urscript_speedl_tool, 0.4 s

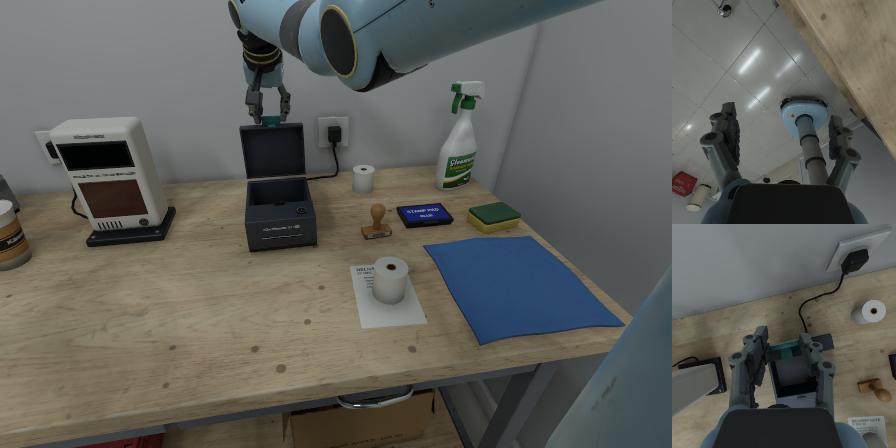R -141 213 751, -7 87 50, 100 8 0, 40. L -582 201 30, 0 100 0, 58 0 81, 104. Camera 428, 0 55 83, 100 0 0

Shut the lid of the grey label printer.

speedl(in_tool([-0.070, 0.016, -0.038, 0.01, 0.09, 0.02]), a=5) # right
rq_move(165) # right
speedl(in_tool([0.001, 0.001, 0.000, 0.00, 0.00, 0.00]), a=5) # left
rq_move(0) # left
